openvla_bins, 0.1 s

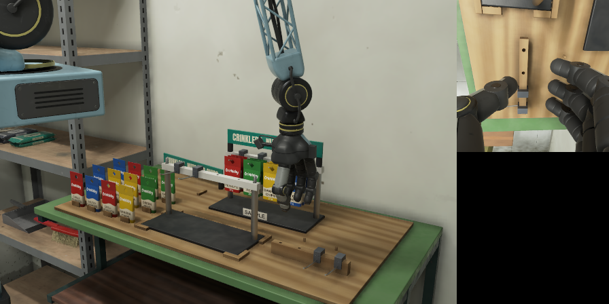R 163 119 1238, 5 94 33, 57 -29 77, 40, tips 0 -33 176, 30 31 178, 0 31 178, -30 31 178. Camera 614, 0 -96 -26

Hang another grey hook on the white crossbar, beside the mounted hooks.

139 140 120 127 128 128 67 128 128 128 128 128 128 128 128 128 128 128 128
